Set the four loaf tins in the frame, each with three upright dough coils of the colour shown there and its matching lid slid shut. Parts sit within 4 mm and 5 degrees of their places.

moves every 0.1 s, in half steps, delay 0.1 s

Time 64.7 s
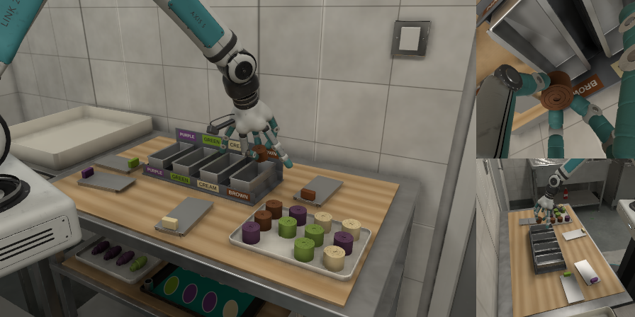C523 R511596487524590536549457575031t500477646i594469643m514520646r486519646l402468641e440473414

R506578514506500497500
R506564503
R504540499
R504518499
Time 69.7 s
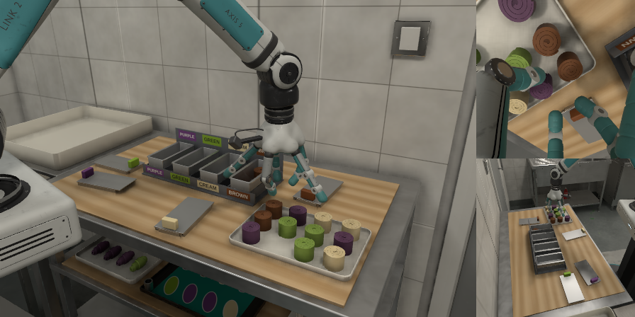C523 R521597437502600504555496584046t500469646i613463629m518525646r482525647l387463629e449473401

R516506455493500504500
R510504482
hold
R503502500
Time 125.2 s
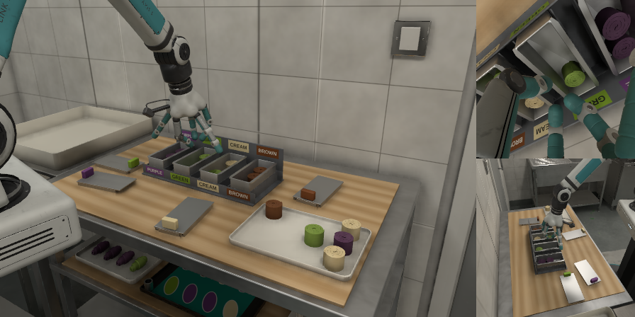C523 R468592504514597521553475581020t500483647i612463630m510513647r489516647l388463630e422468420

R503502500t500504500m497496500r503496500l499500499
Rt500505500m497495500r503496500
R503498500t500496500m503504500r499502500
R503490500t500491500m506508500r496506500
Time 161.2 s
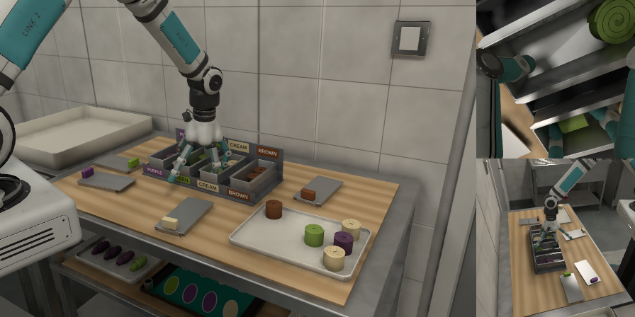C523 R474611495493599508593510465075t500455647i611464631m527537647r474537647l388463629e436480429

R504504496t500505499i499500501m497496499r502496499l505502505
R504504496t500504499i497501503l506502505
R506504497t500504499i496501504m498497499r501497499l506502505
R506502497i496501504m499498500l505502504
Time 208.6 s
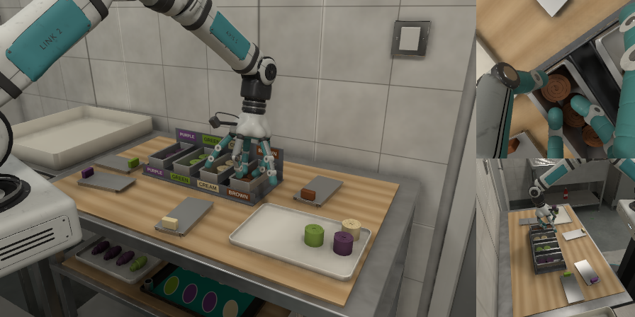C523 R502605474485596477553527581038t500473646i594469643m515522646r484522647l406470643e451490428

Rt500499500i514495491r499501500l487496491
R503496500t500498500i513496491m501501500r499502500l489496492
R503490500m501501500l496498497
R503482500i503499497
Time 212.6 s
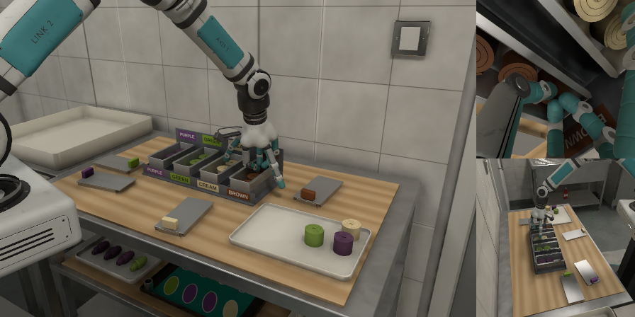C523 R512608493509596525568476569010t500486645i602467638m508510645r492510645l397467638e449484423

R501472499500498500500t500499501i508497494m502504502l496499497
R491470480494490497500m501503501l496499496
R481472462489482494500m500501500
R477474452486478494500i501500499m499499499l496498496
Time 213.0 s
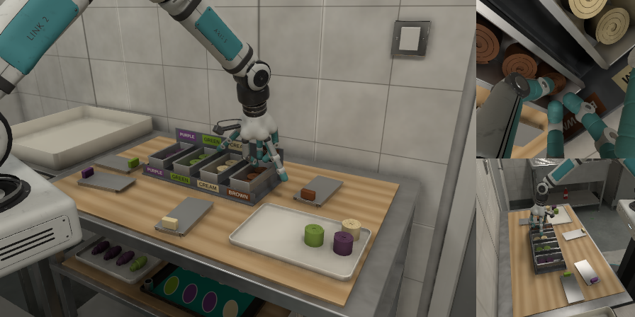C523 R511602490510597523564476573016t500484647i612464630m510514647r491512646l391465632e445479420

R478480454484478496500
R487490470489486497500i502499498
R497498492496496499500m500499500
Ri502499498
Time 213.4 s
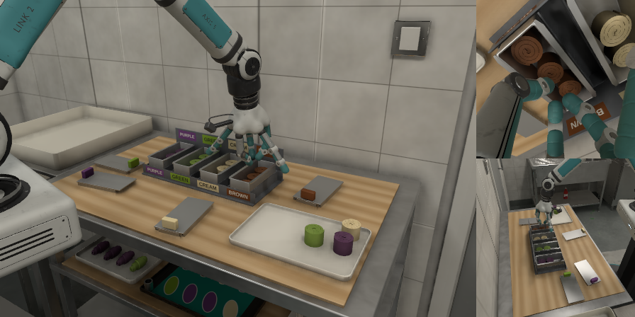C523 R507598482510598516554481582015t500484647i612464630m509513647r491512646l387463629e442475417

Ri501500499
R503504500500498500500
R507510499499488504500
R510516498496478507500
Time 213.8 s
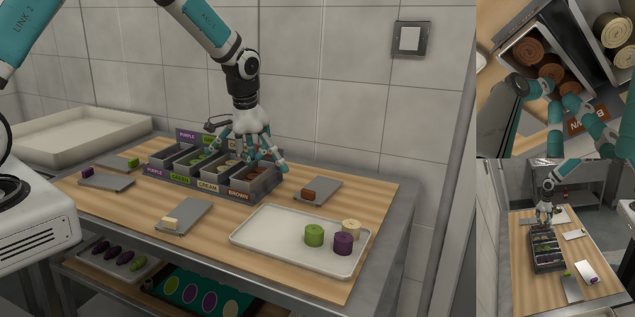C523 R507598482510598516553481583015t500484647i613463629m509513647r491512646l387463629e442476417

R513520498494474509500
R511518500494474509500
R510520498497472509500
R510522498496474507500
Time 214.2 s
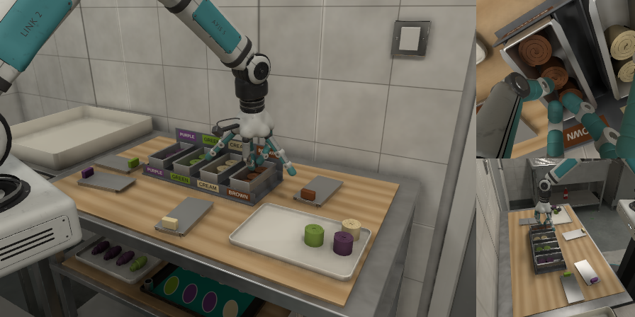C523 R508602482501599513537487592015t500484647i613463629m509513647r491512646l387463629e447481420

R507530499497484506500
R506536500
R504530499500500500500
R503518500
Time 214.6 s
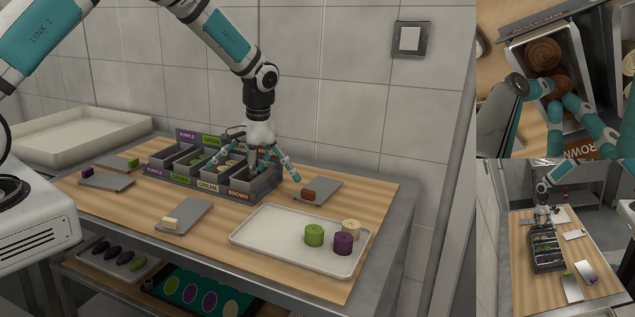C523 R509608482497599512528490596015t500484647i613463629m509513647r491512646l387463629e450485422

R501508501
R501506504
R503506506
R503504506r500501501
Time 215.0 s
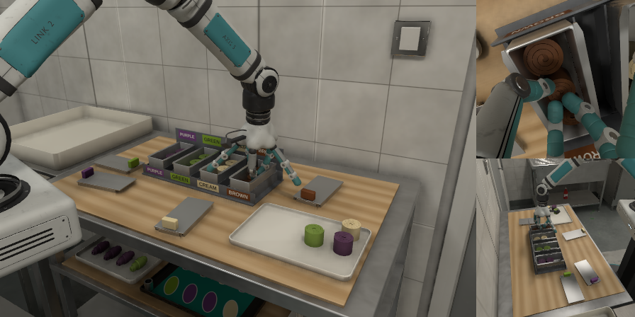C523 R509609482497599512528490596014t500485646i613463629m509513647r491512646l387463629e451485422

hold
R501502501
R500498500
R501490501r500501500
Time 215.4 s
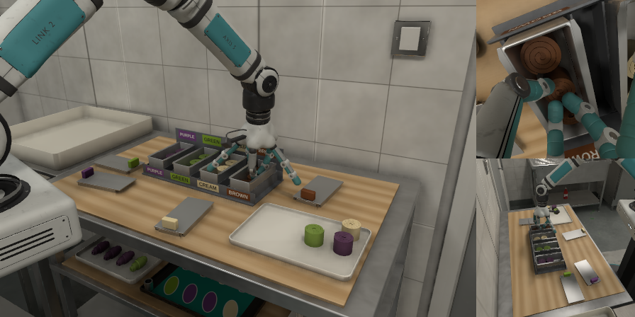C523 R509609483497599512528490596015t500485647i613463629m509513647r491512647l387463629e450485422

R503478500
R501472496500502500500
R490480479506512500500
R477494463513522498500
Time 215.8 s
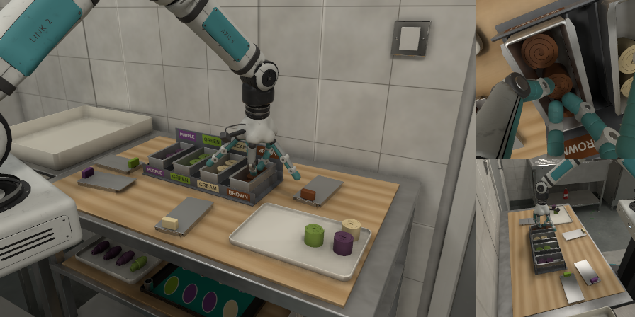C523 R508604482498599512529489595015t500484647i613463629m509513647r491513647l387463629e448481420

R470500454516528498500r500499500
R468502452516528501500
R470502454516528501500
R471506458514526500500
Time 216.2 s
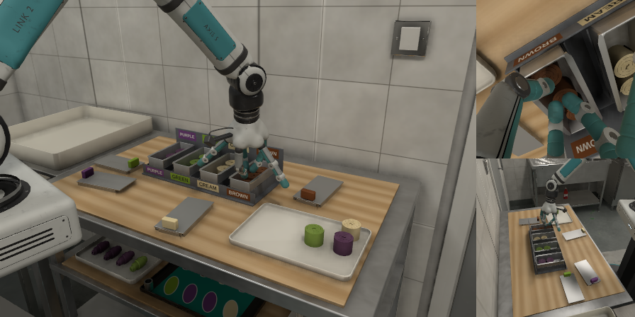C523 R502604473502597523547479585015t500484647i613463629m509513647r491512647l387463629e442473411

R481524473508516500500
R496540490
R503538500
R504520501
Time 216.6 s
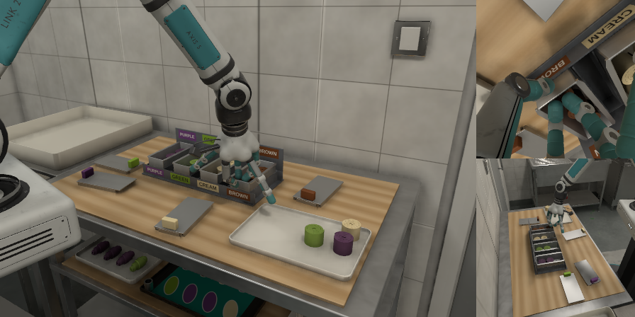C523 R498609468505596528555474579015t500484647i613463629m509513647r491512647l387463629e443473410

R500510503499500501500
R500508506r498501501
R500506508r497502501
R502506510
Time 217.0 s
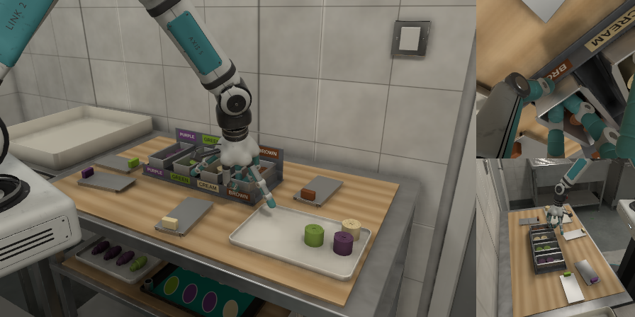C523 R498610469505596528556474579014t500484647i613463629m509513647r492511646l387463629e443473411

Rr497503502
hold
R503498500r497504503
R503490500
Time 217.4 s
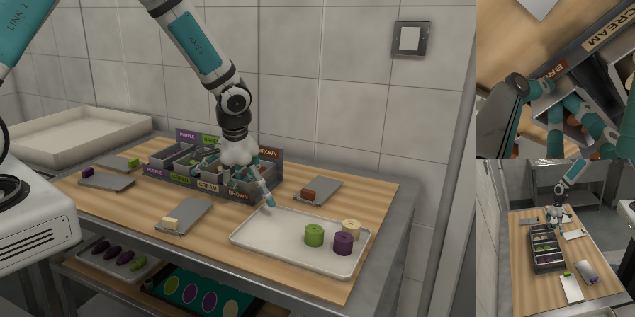C523 R498610470505596528556474579015t500484647i613463629m509513647r491512646l387463629e443473412

R503474500
R503462503r501499500
R511460514492500500500r502498499
R522464529482498502500
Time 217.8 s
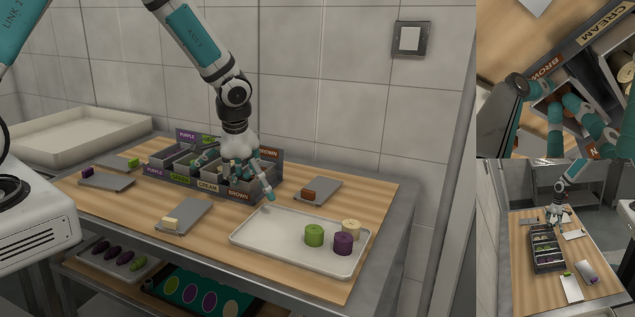C523 R498604470504596527556475579016t500484647i613463629m509513647r490514648l387463629e440471410

R529470536477498503500r501499499
R529474536479500502500
R526478534479500502500
R524480529480500500500
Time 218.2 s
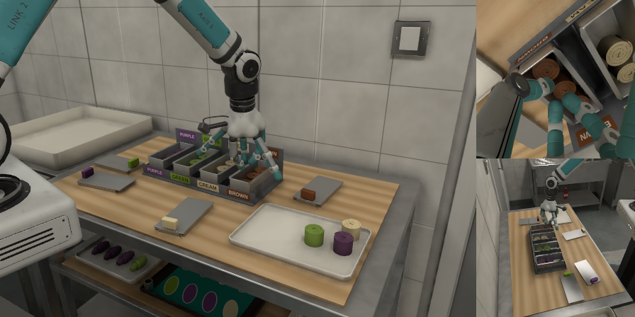C523 R503597477503599512555488582015t500484647i613463629m509513647r491512647l387463629e442475416

R517490520486500500500
hold
hold
hold
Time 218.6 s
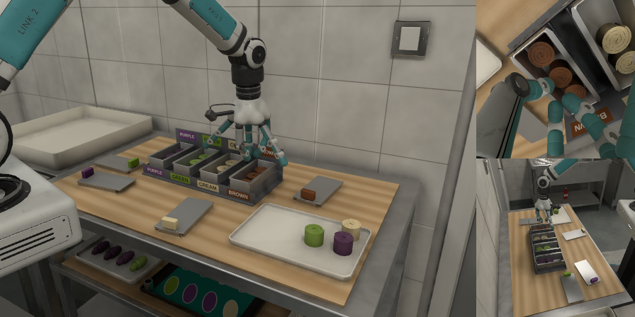C523 R506595481503600504555495583015t500484647i613463629m509513647r491512647l387463629e443477419

R509514506500488506500
R516528510499478513500
R520536511499474516500
R520534511499474516500
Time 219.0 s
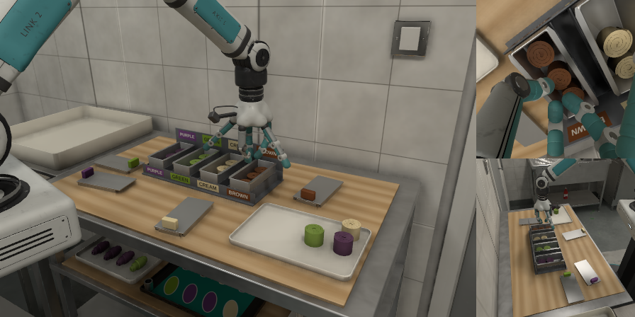C523 R507598482497600503547499588015t500484647i613463629m509513647r491512647l387463629e448483422

R517534511497474514500
R517534511497476514500
R511534508499484510500
R506532503
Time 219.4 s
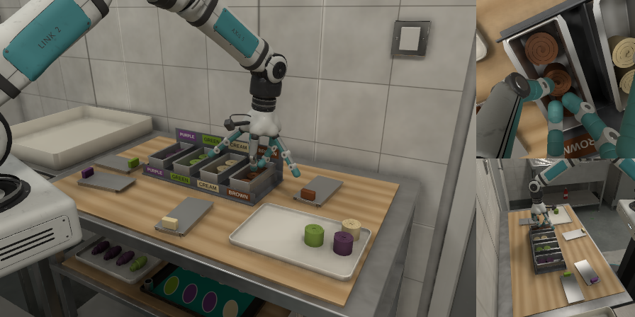C523 R510605484486599500530504595015t500484647i613463629m509513647r491512647l387463629e454492426

R503524500
R501516499
hold
R499508496
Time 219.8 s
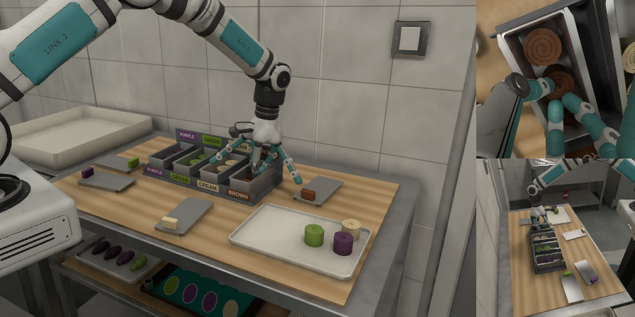C523 R510609484486599500528504596014t500484647i613463629m509513647r493511645l387463629e455493427

R499506496r497502502
R499504496r497503502
hold
Rr497503502
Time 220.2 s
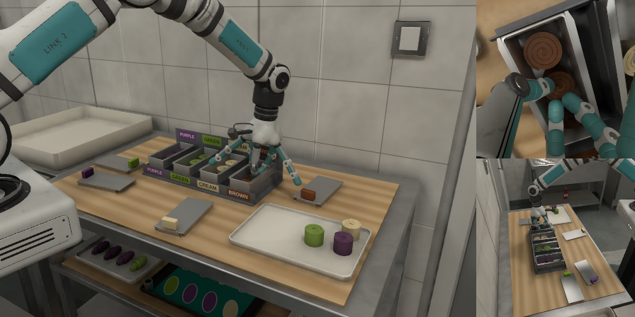C523 R510609484486599500528504596014t500484647i613463629m509513647r492512646l387463629e455493427

R501498499r497503502
R501492499
R503480500
R501472499499502499500r500499500
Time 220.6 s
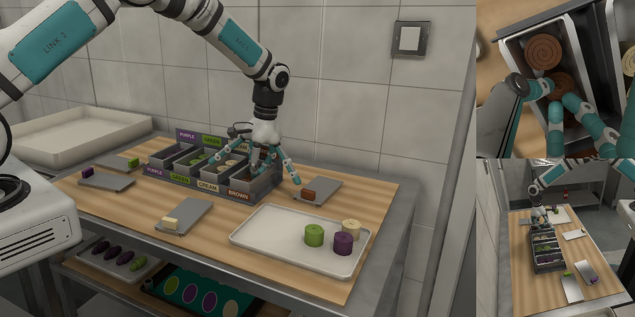C523 R509607483486599500528504596017t500484647i613463629m509513647r490514648l387463629e454492426

R496468496501512493500r501498499
R491466492503520489500
R490466490503524486500r501499499
R490470490503526486500
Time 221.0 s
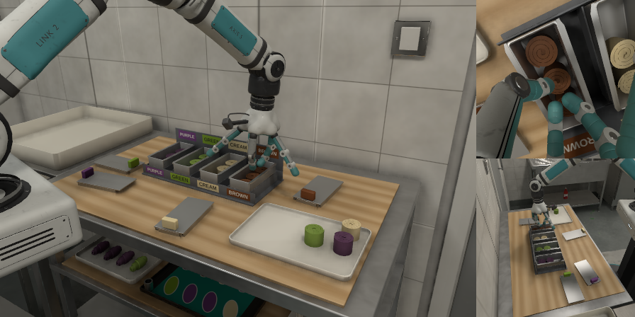C523 R508600482492600502538501592016t500484647i613463629m509513647r490513647l387463629e449484423

R490474490503526486500
R491480492503524489500
R494490494501516493500
R500498497
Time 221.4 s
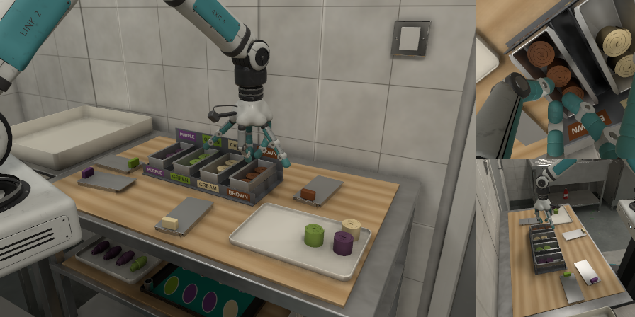C523 R506595481502600505554495584015t500484647i613463629m509513647r491512647l387463629e443477419

hold
hold
R517502486500504500500t500499500m501501500r499501500
R534502469499508501500t500495500m503504500r497504500
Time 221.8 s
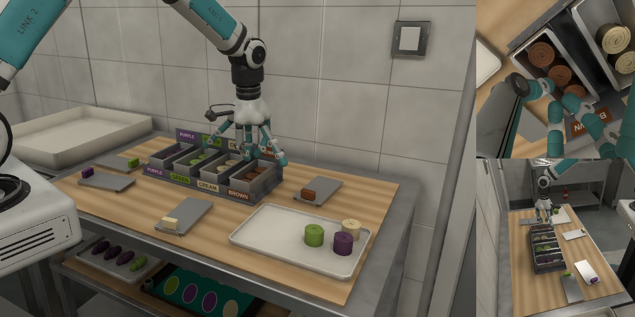C523 R506595480503600504555495583015t500484647i613463629m509513647r491512647l387463629e443477418

R549502450500512503500t500492500m505507500r495507500
R560504439500516503500t500490500m506509500r494509500
R570502429499520501500t500489500m507509500r493510500
R574502424499520501500m505507500
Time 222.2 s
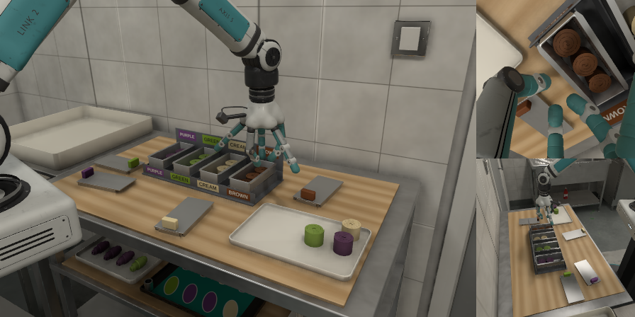C523 R518595467502600504565496576037t500473647i613463629m515521646r485521646l387463629e448478414

R573502423499520501500
R573504423499520501500
R574504421496520501500
R576504423496522501500
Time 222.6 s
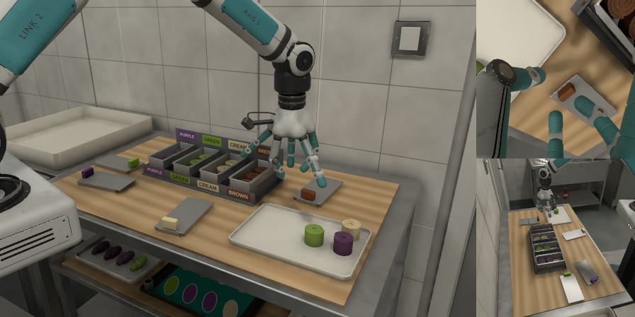C523 R531595452501600503575497567046t500469647i613463629m518525647r482525646l387463629e456481408

R574502424499522501500
R574504424499520501500
R573506426497520500500
R567510431497518500500
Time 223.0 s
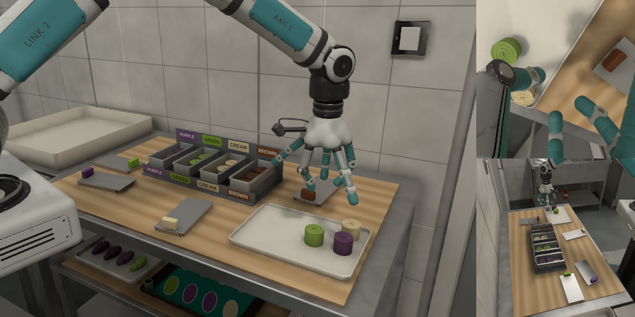C523 R547595435500600501584499554047t500469647i613463629m518525647r482525646l387463629e464487402

R553516446497514500500
R538522461499512501500
R521516481
hold
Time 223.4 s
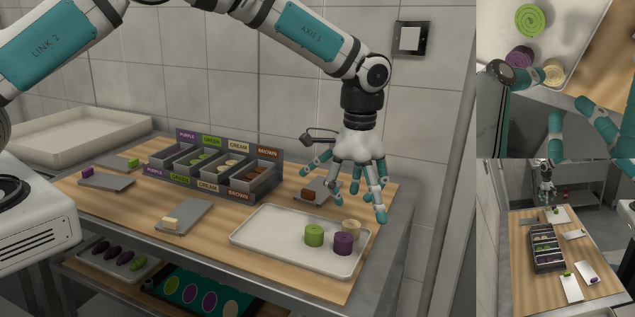C523 R556598425499600500589501545047t500469647i613463629m518525647r482525646l387463629e470493399

hold
hold
hold
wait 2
R504504501
